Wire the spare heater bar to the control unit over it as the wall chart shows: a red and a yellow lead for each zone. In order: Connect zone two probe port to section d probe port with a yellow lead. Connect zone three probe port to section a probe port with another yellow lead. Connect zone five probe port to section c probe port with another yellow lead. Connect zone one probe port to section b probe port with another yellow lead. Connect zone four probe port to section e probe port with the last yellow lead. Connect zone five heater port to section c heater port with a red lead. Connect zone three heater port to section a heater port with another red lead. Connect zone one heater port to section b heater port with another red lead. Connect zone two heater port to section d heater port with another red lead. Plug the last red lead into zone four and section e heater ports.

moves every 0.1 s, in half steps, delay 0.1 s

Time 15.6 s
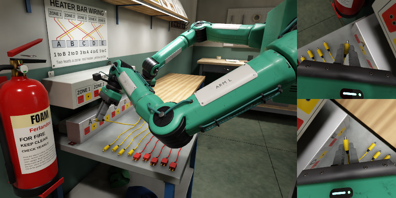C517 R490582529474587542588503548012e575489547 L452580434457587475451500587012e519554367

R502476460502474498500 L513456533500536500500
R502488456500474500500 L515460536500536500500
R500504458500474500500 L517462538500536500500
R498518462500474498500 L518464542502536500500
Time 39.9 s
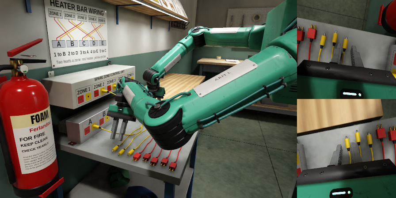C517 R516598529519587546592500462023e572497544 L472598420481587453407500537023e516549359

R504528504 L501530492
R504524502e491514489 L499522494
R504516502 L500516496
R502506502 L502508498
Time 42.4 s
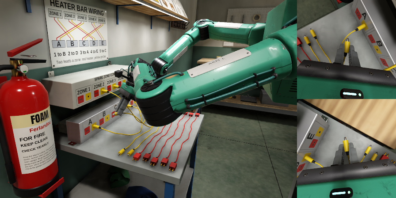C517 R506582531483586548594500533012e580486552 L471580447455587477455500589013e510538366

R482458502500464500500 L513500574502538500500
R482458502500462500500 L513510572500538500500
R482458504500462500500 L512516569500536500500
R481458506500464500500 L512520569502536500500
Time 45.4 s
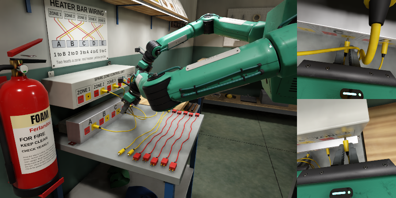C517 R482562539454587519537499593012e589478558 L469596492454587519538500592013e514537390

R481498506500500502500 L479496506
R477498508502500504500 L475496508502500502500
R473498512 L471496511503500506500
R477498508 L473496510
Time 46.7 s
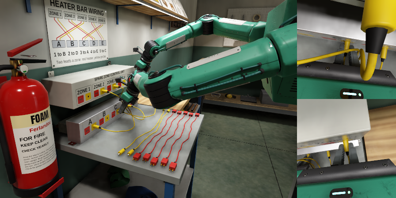C517 R480562540454587519537500593012e587479557 L467596493454587519538500593013e514537392

hold
hold
R504498496500500500510 L504498496500500500510
hold
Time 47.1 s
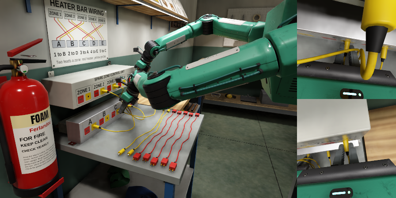C517 R480562540453587519537500593012e588479558 L467596493454587519538500593014e514537391

L500496498
hold
R500498500
hold
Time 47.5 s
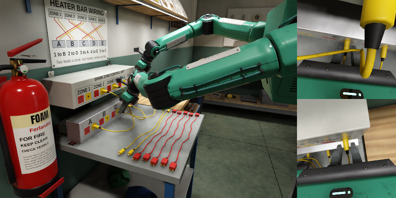C517 R480562540454587519537500593022e588479558 L467596493454587519538500593023e514537392

L502496496
R513492491 L517484490
R525488486500504500500e506484501 L530470481500496500500
R538484485500518500500e506480499 L541458468500484500500e490490479
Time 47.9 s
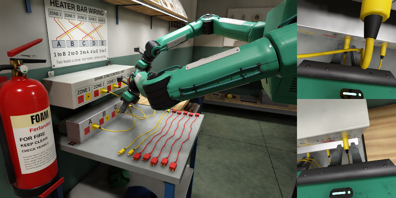C517 R482561540454587519537500593022e589478558 L469594491454587518538500593023e513537390

R546486482500530500500 L550450458500470500500e492492481
R552494483500536500500 L547450446500462500500e492494481
R552500485500538500500 L544452440500462500500
R550506485500538500500 L534456433500462500500
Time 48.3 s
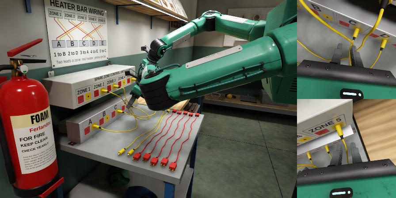C517 R493560536460587530560500580022e591473558 L480582480450586506513500599023e511535383

R550512483502538498500 L529460426500460498500
R550518483502538498500 L524466420498460498500
R548522484500536500500 L518470417498462500500e495500463
R545526486500536500500 L510476415500462500500e494498459
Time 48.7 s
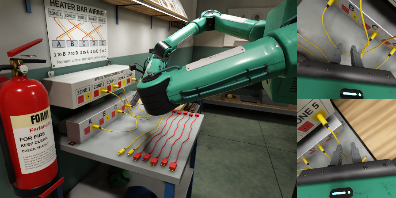C517 R503563533469586540578499562022e590473557 L485575466450587494487500599023e510536377

R543530488500538500500 L504480412500460500500e490490453
R541534488500538500500 L500488410498460498500e487476451
R539536488500538500500 L496494411498462498500e483460446
R537540489500538500500 L492502411500462500500e485458446
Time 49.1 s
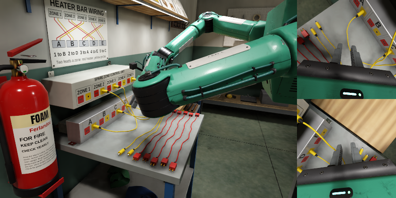C517 R512570531481586547593500537022e587476556 L485572447454587480459500591023e508533367

R533540491500536500500 L488510413500460500500e489462447
R531542491500536500500 L488520416500462500500e493466451
R529544491500538500500 L487530422500462500500e494468457
R527544492500538500500 L486540430500462500500e495470467
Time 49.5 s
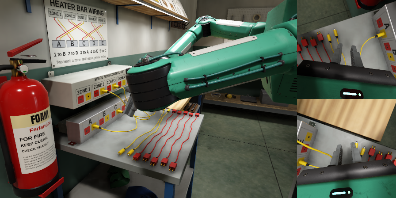C517 R519580529495586550600500509022e583482554 L482576429462586468435500576023e505524354

R525546492500536500500 L486552438500462498500e500490476
R521546494500536500500 L490562453500462498500
R518544496500538500500 L495566465500462500500
R512534497500538500500 L500554480500462500500
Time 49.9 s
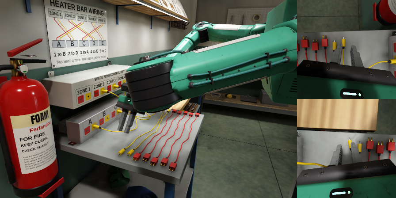C517 R524592528512586549597500477022e578492551 L479590416475587457414500550023e506525348

R508524497500534500500 L503538490500466500500
R506512499500520500500 L504520496500480500500
L504504500
hold
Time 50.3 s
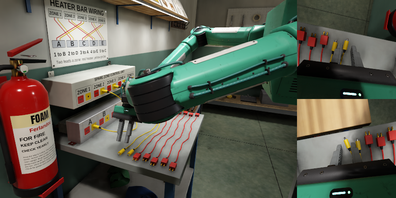C517 R525595528520586546592499461022e576496549 L479596414483587453406501535023e507529350

L502496500500500502500
L502498500
hold
hold
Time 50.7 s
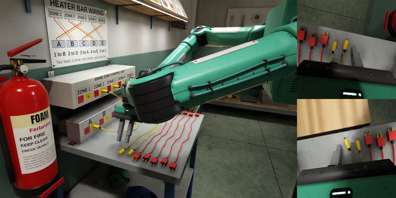C517 R525595528520586546592499462022e576496549 L479596415482587453406500535023e507529350

hold
hold
R502498500
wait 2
R504508502500488502500 L500508498500506500500
R504518504500476502500e500500500 L500518496500510500500
R506520503500470502500e502502502 L500520496500512500500
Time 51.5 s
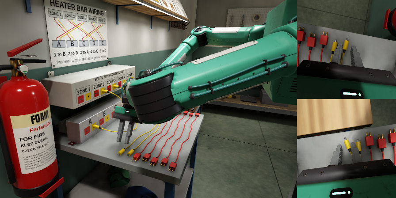C517 R525597528516586547595500467022e577496550 L479597414481587454408500538023e507530350

R504516502500472500500e507516509 L500518496500510500500
R504522504500484500500e511534511 L500522496500506500500e502504502
R502526504e506536505 L500524496
R502522504 L498520496
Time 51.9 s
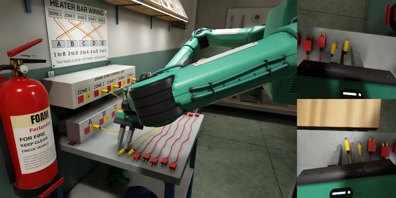C517 R525602529508587549599500483022e579500552 L479603414478586455410500543023e508531349

R500516502 L501518494
R498508502 L500508496
L502504498
R502500500
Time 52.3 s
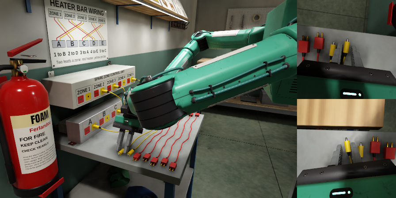C517 R525605530508586549598500483023e579502551 L479606413478587455410500543023e508532349

hold
R502500500500500500477 L502500500500500500478
hold
hold
hold
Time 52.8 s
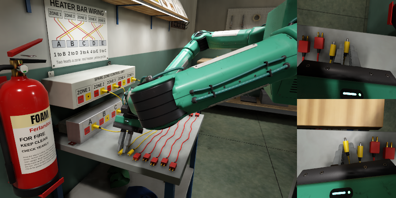C517 R525605530508587549598500483013e579502551 L479606413478586455410500543013e508533349

hold
hold
R498474496500490500500 L496486504500510500500
R495448491500482500500 L491472509500520500500
R488422481500474502500 L487458513500528500500
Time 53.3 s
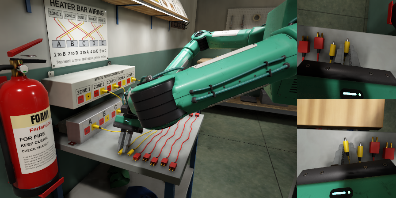C517 R525603530507587550599500486012e579501552 L478605413477586455411500546012e508532349

R483410470500468500500 L485450515500536500500e490464495
R472412459500466500500 L482446516500538500500e491460493
R460424450500466500500 L480448518502538500500e491462493
R449438439500466500500 L480450520500538500500
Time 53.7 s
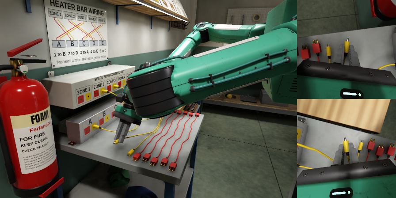C517 R520585523495587550600501509012e580489552 L474595417467586462426500567012e506525347

R442450432500466500500 L480450520500538500500
R438466428502466500500 L482450520500538500500
R437480424500466500500 L482448522502538500500
R433492421500466500500 L482450524500538500500
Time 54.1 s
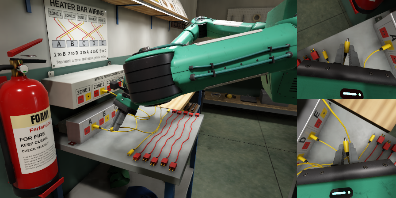C517 R508575509483586547594500534012e573483544 L470584421457587474448501586012e505517344

R433502423500466502500 L481450526500538500500e494464495
R433514425500466502500 L481452526500538500500
R434522428500464500500 L481452528502538500500
R434526428500464500500 L479456532502538500500
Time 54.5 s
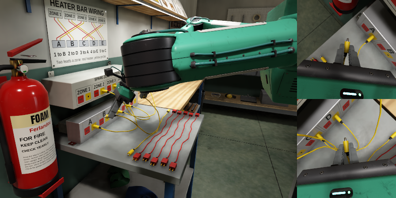C517 R493575492471586541582500557012e564486532 L465574427452587487475501597012e504510342

R434532430500466502500e465532441 L477458534500538500500
R436540434498466502500e467540441 L475462536500538502500
R438546436498466502500e473546443 L472470540500538502500
R441552440500464502500 L470482541500538500500
